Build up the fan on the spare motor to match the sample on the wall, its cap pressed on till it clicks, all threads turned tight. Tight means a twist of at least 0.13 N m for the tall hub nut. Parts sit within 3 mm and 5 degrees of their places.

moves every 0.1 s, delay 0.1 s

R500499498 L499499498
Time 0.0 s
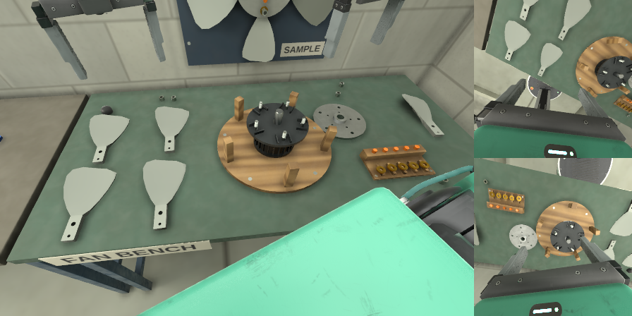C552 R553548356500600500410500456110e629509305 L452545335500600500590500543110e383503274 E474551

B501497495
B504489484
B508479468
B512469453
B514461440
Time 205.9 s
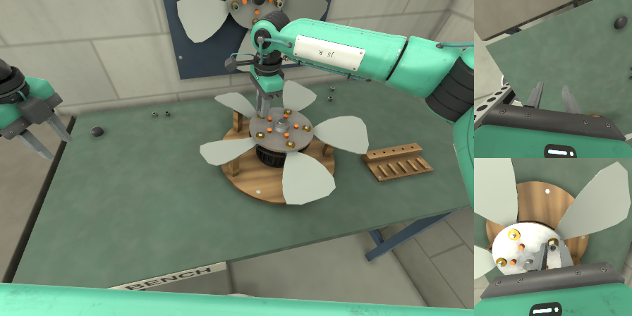C550 R515602381500600500448500586024e593547327 L404583329500600500531500595040e339547265 E503550

R501500499500439500500
R501499499500439500500e497501501
R501499499501440501500
R501498498501439501500
R501500498500440500500
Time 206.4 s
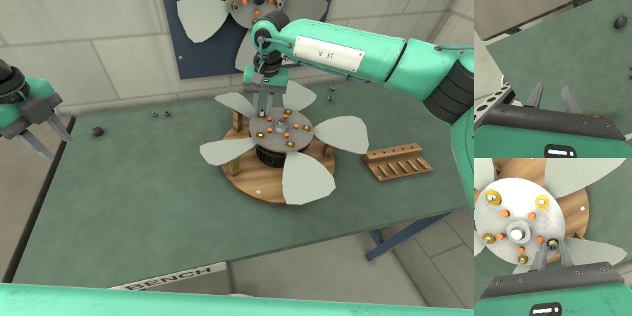C550 R515602381500600500400500494024e593548327 L404583329500600500531500595040e339547265 E503550

R501499499500453500476
R501499499500475500500
hold
hold
R501499499500513500500
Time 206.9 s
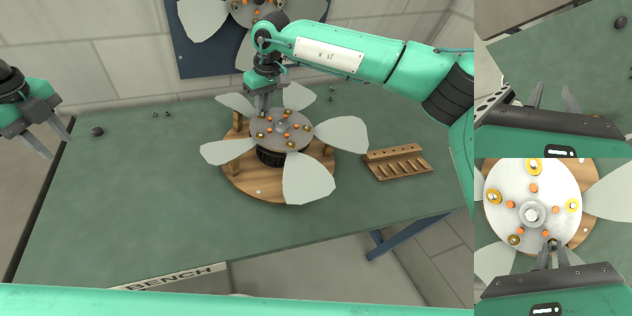C550 R515602381500600499412500452016e593549327 L404583329500600500531500595040e339547265 E503550

R501499499500536500500
R501499499500554500500
R501499499500560500500e497495501
R501499499500561500500
R502499499500561500500
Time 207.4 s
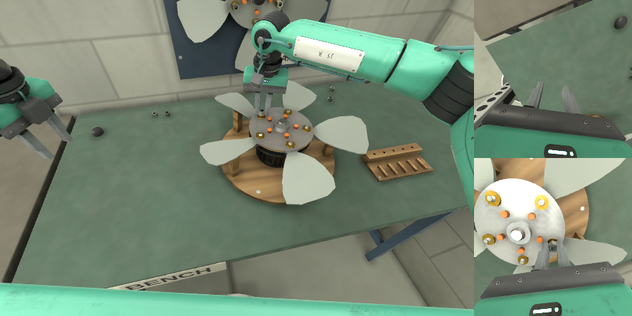C550 R515602381500600500407500538016e593547327 L404583329500600500531500595040e339547265 E503550

R502499499499560500500
R502499499499560500500
R502499499499561499500
R502499499500561499500
R502499499500561499500
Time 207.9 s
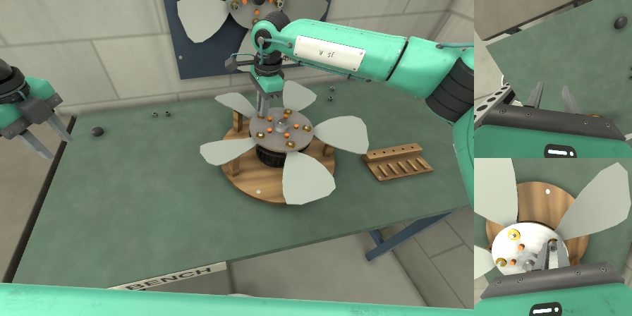C550 R515602381500600500490500599016e593546327 L404583329500600500531500595040e339547265 E503550

R502499499500561500500
R502499499500560500500
R502499499499561500500e498495500
R502499499499561500500
R502499499499561499500
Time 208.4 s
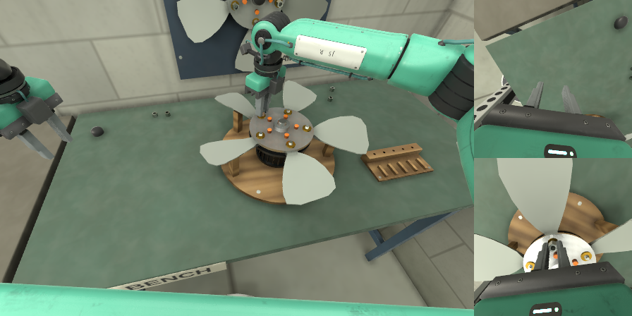C550 R515602381499600500584501555016e593544326 L404583329500600500531500595040e339547265 E503550

R502498499499560499500
R502498499499561500500
R502498499500561500500
R502498499500561499500
R501498499500561499500
